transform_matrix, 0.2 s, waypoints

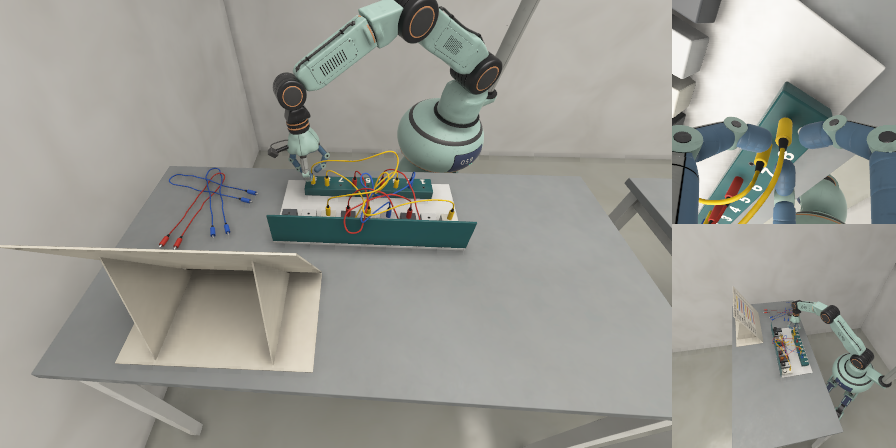R -41 -615 78, 13 9 -99, -83 55 -6, 23, tips 0 -19 132, 18 10 133, -16 10 132. Base. Camera 644 -931 688, -58 34 -74, 52 85 -2
matrix: -0.536 -0.834 0.132 -0.041 -0.831 0.549 0.088 -0.615 -0.145 -0.062 -0.987 0.078; gripper: 0.023; thumb: 0.000 -0.019 0.132; index: 0.018 0.010 0.133; middle: -0.016 0.010 0.132
base: 0.000 0.000 0.000

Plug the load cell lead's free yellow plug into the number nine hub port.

matrix: -0.538 -0.834 0.118 -0.041 -0.833 0.548 0.074 -0.614 -0.126 -0.058 -0.990 0.078; gripper: 0.013; thumb: 0.000 -0.015 0.132; index: 0.012 0.007 0.133; middle: -0.013 0.007 0.132
